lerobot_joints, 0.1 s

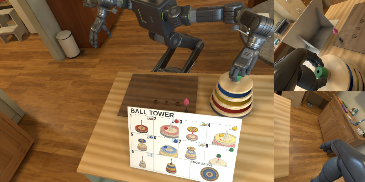R joints 123 12 -81 92 77 -97 79, 501 38 262, 0 0 -100, 100 0 0, 96, tips 15 -12 123, 21 106 124, 4 106 125, -13 107 122, -28 104 102. L joints 72 111 -50 61 117 -79 -43, 261 750 203, 0 1 -100, -100 -4 0, 26, tips 16 -25 124, 25 -66 125, 7 -67 125, -10 -42 56, -22 -42 51. Torso joints 181. Base. Camera 933 1018 885, -34 -60 -73, -74 65 -19
{"right_j1.pos": 123.2, "right_j2.pos": 11.8, "right_j3.pos": -80.6, "right_j4.pos": 92.3, "right_j5.pos": 77.2, "right_j6.pos": -97.0, "right_j7.pos": 78.7, "right_grip.pos": 100, "right_thumb_x.pos": 14.9, "right_thumb_y.pos": -12.0, "right_thumb_z.pos": 123.1, "right_index_x.pos": 21.1, "right_index_y.pos": 105.7, "right_index_z.pos": 124.2, "right_middle_x.pos": 3.9, "right_middle_y.pos": 106.3, "right_middle_z.pos": 125.3, "right_ring_x.pos": -12.5, "right_ring_y.pos": 106.7, "right_ring_z.pos": 121.6, "right_little_x.pos": -28.1, "right_little_y.pos": 104.4, "right_little_z.pos": 102.2, "left_j1.pos": 72.1, "left_j2.pos": 111.3, "left_j3.pos": -50.0, "left_j4.pos": 61.2, "left_j5.pos": 116.9, "left_j6.pos": -79.3, "left_j7.pos": -43.0, "left_grip.pos": 27, "left_thumb_x.pos": 15.6, "left_thumb_y.pos": -25.4, "left_thumb_z.pos": 124.1, "left_index_x.pos": 24.6, "left_index_y.pos": -65.9, "left_index_z.pos": 125.4, "left_middle_x.pos": 6.5, "left_middle_y.pos": -67.1, "left_middle_z.pos": 125.3, "left_ring_x.pos": -10.0, "left_ring_y.pos": -42.5, "left_ring_z.pos": 56.2, "left_little_x.pos": -21.8, "left_little_y.pos": -42.2, "left_little_z.pos": 50.7, "t1.pos": 180.5, "forward.pos": 0.0, "left.pos": 0.0, "turn_left.pos": 0.0}

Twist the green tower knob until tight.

{"right_j1.pos": 123.2, "right_j2.pos": 11.8, "right_j3.pos": -80.6, "right_j4.pos": 92.4, "right_j5.pos": 77.2, "right_j6.pos": -97.0, "right_j7.pos": 78.7, "right_grip.pos": 100, "right_thumb_x.pos": 14.9, "right_thumb_y.pos": -12.0, "right_thumb_z.pos": 123.1, "right_index_x.pos": 21.1, "right_index_y.pos": 105.6, "right_index_z.pos": 124.3, "right_middle_x.pos": 3.9, "right_middle_y.pos": 106.3, "right_middle_z.pos": 125.3, "right_ring_x.pos": -12.6, "right_ring_y.pos": 106.7, "right_ring_z.pos": 121.6, "right_little_x.pos": -28.2, "right_little_y.pos": 104.3, "right_little_z.pos": 102.2, "left_j1.pos": 71.5, "left_j2.pos": 112.5, "left_j3.pos": -50.6, "left_j4.pos": 63.2, "left_j5.pos": 116.1, "left_j6.pos": -77.0, "left_j7.pos": -37.9, "left_grip.pos": 28, "left_thumb_x.pos": 15.6, "left_thumb_y.pos": -24.4, "left_thumb_z.pos": 124.1, "left_index_x.pos": 24.6, "left_index_y.pos": -66.9, "left_index_z.pos": 125.4, "left_middle_x.pos": 6.5, "left_middle_y.pos": -68.1, "left_middle_z.pos": 125.3, "left_ring_x.pos": -10.1, "left_ring_y.pos": -42.7, "left_ring_z.pos": 56.1, "left_little_x.pos": -21.1, "left_little_y.pos": -41.3, "left_little_z.pos": 51.2, "t1.pos": 180.5, "forward.pos": 0.1, "left.pos": -0.1, "turn_left.pos": 0.0}
